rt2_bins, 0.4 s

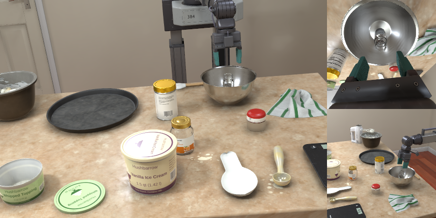R 729 58 159, 18 2 -98, -6 100 1, 70. Camera 2207 -130 715, -90 -4 -44, 0 100 -9

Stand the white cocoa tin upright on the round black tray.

0 149 75 127 125 137 126 1
